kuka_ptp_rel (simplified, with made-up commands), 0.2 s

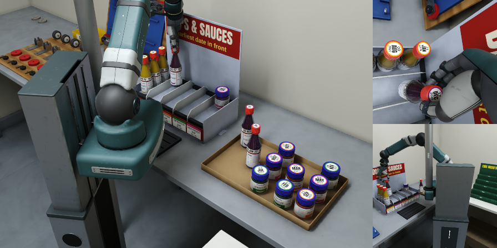R joints -85 40 77 50 -15, 107 597 263, 12 -39 -91, -13 90 -41, 23, tips 15 28 123, 24 66 125, 6 67 125. Torso joints 742. Base. Camera 390 -868 963, -14 80 -58, 99 15 -3

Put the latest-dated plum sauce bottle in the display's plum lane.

PTP_REL {A1 -0.10, A2 0.30, A3 1.17, A4 -2.51, A5 0.13}
GRIP(8.2)
